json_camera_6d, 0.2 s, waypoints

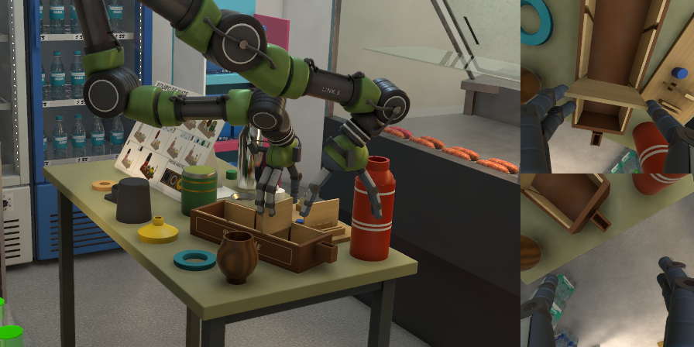R 163 73 1596, -5 96 28, 99 1 14, 126, tips 0 -75 146, 12 74 147, -12 74 147. L 44 65 1754, -5 96 27, 56 -19 80, 94, tips 0 58 146, 12 -57 147, -12 -48 147. Base. Camera 666, 5 -96 -28
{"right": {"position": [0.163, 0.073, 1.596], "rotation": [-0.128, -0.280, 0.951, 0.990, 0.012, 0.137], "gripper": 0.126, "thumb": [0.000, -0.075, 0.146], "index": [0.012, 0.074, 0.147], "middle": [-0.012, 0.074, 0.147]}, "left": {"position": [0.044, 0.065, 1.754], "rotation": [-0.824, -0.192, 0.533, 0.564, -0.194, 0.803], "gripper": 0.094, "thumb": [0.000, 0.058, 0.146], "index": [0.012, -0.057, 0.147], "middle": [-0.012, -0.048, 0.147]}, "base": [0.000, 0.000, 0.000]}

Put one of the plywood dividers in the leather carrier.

{"right": {"position": [0.163, 0.073, 1.596], "rotation": [-0.128, -0.281, 0.951, 0.990, 0.012, 0.137], "gripper": 0.126, "thumb": [0.000, -0.075, 0.146], "index": [0.012, 0.074, 0.147], "middle": [-0.012, 0.074, 0.147]}, "left": {"position": [0.043, 0.088, 1.761], "rotation": [-0.824, -0.192, 0.533, 0.564, -0.194, 0.802], "gripper": 0.078, "thumb": [0.000, 0.050, 0.147], "index": [0.012, -0.046, 0.148], "middle": [-0.012, -0.046, 0.147]}, "base": [0.000, 0.000, 0.000]}
